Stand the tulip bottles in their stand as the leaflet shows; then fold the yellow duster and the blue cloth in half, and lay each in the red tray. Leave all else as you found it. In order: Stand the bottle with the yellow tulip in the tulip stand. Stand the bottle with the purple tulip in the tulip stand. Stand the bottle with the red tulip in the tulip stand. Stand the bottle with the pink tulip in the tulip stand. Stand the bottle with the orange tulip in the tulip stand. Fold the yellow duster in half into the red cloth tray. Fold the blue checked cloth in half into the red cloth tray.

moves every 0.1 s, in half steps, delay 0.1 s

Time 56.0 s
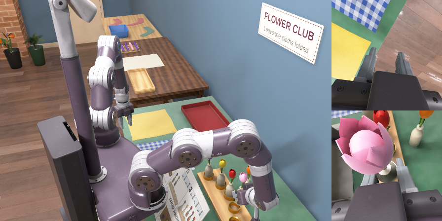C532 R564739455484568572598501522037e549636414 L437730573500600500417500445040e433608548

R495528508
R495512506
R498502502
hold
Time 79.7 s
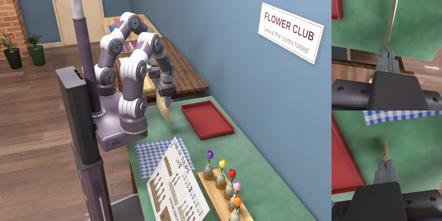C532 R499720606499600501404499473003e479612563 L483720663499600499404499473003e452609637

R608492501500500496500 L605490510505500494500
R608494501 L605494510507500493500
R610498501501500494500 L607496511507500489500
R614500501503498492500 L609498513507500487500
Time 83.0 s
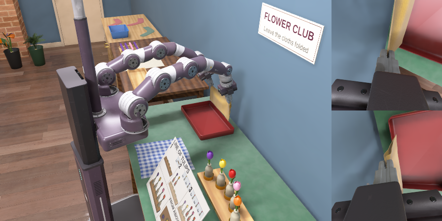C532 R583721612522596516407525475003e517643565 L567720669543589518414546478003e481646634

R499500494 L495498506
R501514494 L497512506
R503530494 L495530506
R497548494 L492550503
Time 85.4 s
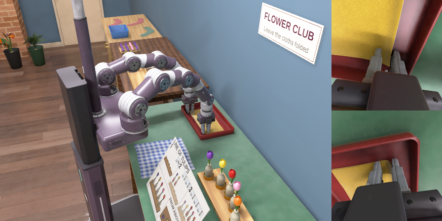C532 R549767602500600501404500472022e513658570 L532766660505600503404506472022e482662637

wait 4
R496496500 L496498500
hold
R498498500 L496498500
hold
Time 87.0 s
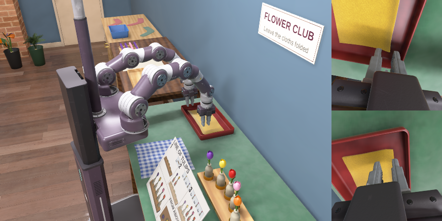C532 R549751602501600501404501471026e510646568 L531750660505600503404505471024e480650636

R499448466500482502500 L468448443497482506500
R500468456500476502500 L459466424497476506500
R499484450498472500500 L454484415495472506500
R499496448498470500500 L453496411496470504500
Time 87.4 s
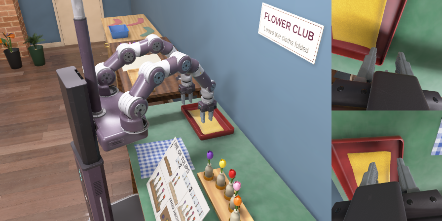C532 R549741593500600501411501455040e509635562 L523741645501600501411502455040e476633628

R499502450498472500500e505498486 L452500413498470502500e498464458
R500502456498476500500e504498478 L457502423500474502500
R500500464500480500500 L464504434498480502500
R497502474500486502500 L473504451498486502500
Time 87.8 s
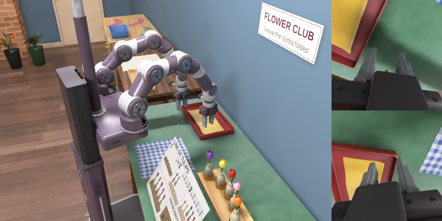C532 R549742583500600500421500439040e510633557 L514741628500600501421501439040e475627619

R500500484500490500500 L483500468498490500500
R499500492 L489500485
L494498495500498500500
hold
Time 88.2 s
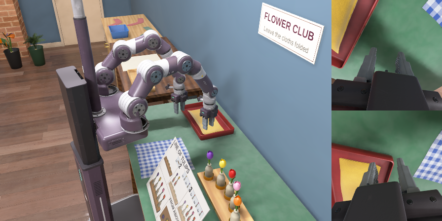C532 R549742581500600501424500435040e510632556 L512741624500600501424501435040e475626617

hold
B499500499
B495503492
B486509479
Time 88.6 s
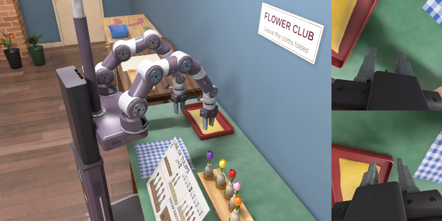C532 R549742581500600500424500435040e510632556 L512742624500600501424500435040e475626617

B476515464
B467520451
B460525441
B455529433
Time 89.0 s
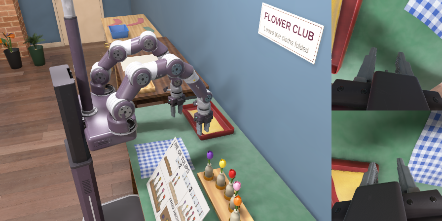C532 R535742563500600501415500447040e492632544 L504741611500600501415500447040e466625609

B453531428
B452532427
B455530431
L500500502 B459526438
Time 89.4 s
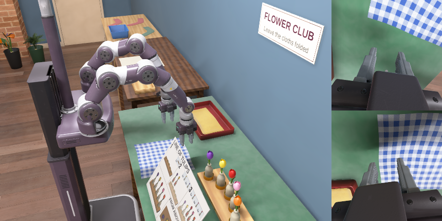C532 R510742541500600501406500466040e465632532 L490741595500600501406501466040e453626601

B465522448
B473517460
B482511473
hold
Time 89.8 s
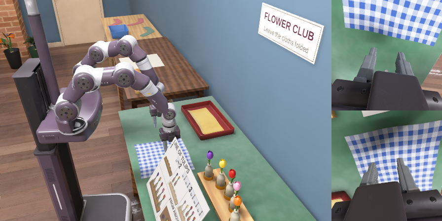C532 R493742531500600500402501478040e447633527 L480741587501600500403501478040e445626598

hold
R502502496
hold
hold
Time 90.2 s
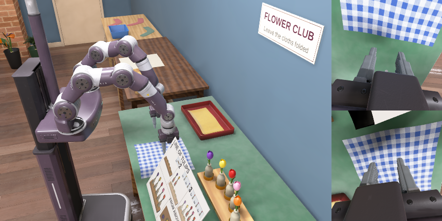C532 R494743531500600500402500479040e447633527 L481742586500600501402500478040e445626598

hold
hold
hold
hold
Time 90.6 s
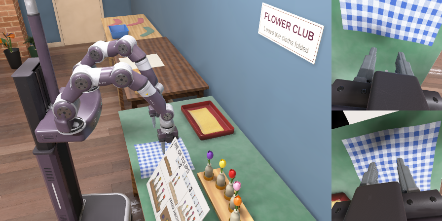C532 R493742531500600500402500478040e447632527 L481742587500600501402501478040e444626598

R496512498 L498512496
R494526495 L497526492
R493544491 L497544486500502500500
R493558489500502500500 L498558482
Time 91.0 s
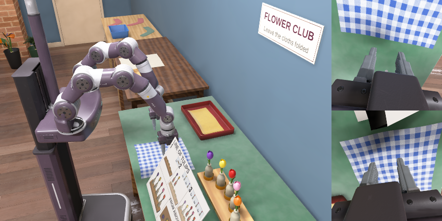C532 R493748530500600500402500479040e448636527 L481747585500600501402500478040e446630596

R493564487 L498564480498502500500
R493562489 L496562481
R493554491 L495554485
R495546493 L497546490
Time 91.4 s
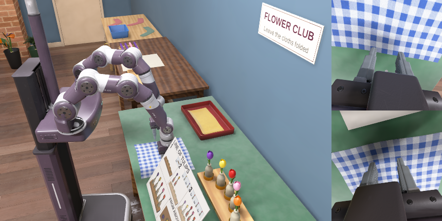C532 R492760528499600501402499479040e451644526 L480760581499600500402499479040e449639593

R496534498 L499536494
R498528500 L498528498
R498524502 L498524502
R498522500498502500490 L498522502500502500490
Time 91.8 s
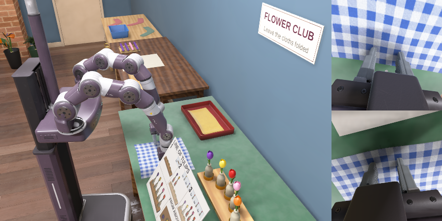C532 R491769527500600500402500479040e453653525 L480768580500600500402500479040e452648591

L498512502
R498504498500500498490 L496508504500500500490
R498504498500500500490
R498504498500500500490 L495508506500500500490
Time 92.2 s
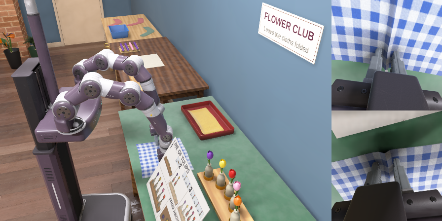C532 R491770527500600500402500480020e454654525 L481769580500600500402500480021e452649591

R500504498500500500490
R500504496500500500491 L495508506500500502494
R500504496500500500495 L495508508500500502494
R500504496 L495508508
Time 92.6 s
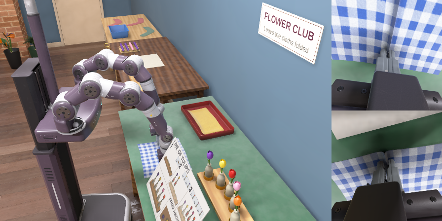C532 R491770526500600500402500480004e454654525 L480769580500600500402500480004e452649591

L495508508
hold
hold
R500490496 L495492508
R500472496 L495474508
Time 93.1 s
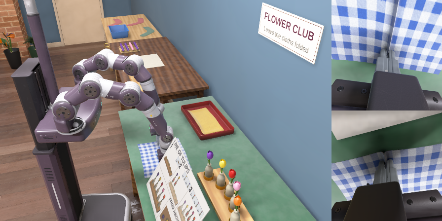C532 R491770526499600500402500480003e454653525 L480769580500600499402500480003e452649592

R498444498500500500495 L498446504
R494420499 L496424504502500502500
R494408499 L494410503
R498402500 L496404504
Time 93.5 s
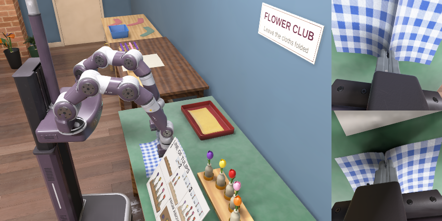C532 R491757526500600501402500480002e450641524 L480756581500600500402499480003e448636593

R498400498 L498402504
R500400500 L500402504502500500500
R502402504498500500500 L503404508
R509406513 L510406517500500500500
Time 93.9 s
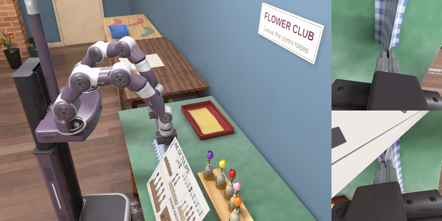C532 R492737526500600501402500480002e443626525 L480736581500600500402500480003e441621596

R523422532500502498500 L528422537500502500500
R539440552500504496500 L549440557500504498500
R552460563501506494500 L561462570500506496500
R557474572503508492500 L569476577501506494500
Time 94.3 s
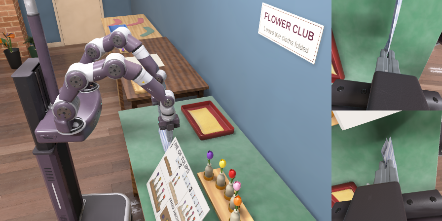C532 R498722534503600500402503482002e442622529 L489721589502600499402502482003e440616604

R559484576503508488500 L570486579503506492500
R559492576504506484500 L568492581503506490500
R559496576506506482500 L570498581503506488500
R559500576508508485500 L572502582503506488500
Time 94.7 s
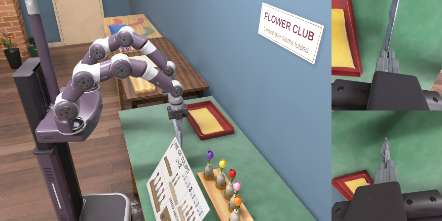C532 R511720551511599502401511487002e447628537 L504718606508600499401507487003e445620613

R561504576508508485500 L572506582505508486500
R561506574510506485500 L572506580505508486500
R556504568510506485500 L565504573505506486500
R545502557507506487500 L554502562505504488500
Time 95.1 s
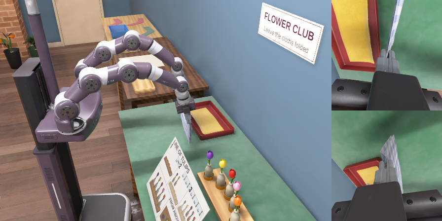C532 R524721567520598507402521493002e452639544 L520720623516599500401516493003e451629621

R532500539505506490500 L538500544505502492500
R520498524 L525500529505502494500
R509498509 L513498515
R502498500
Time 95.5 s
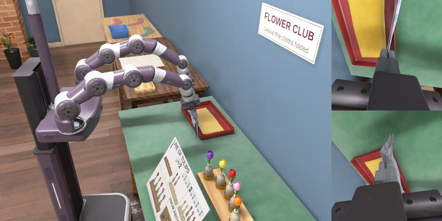C532 R531722575525596509403526497002e454645548 L528721631520598501402520495003e454635624

hold
hold
L498498500
hold
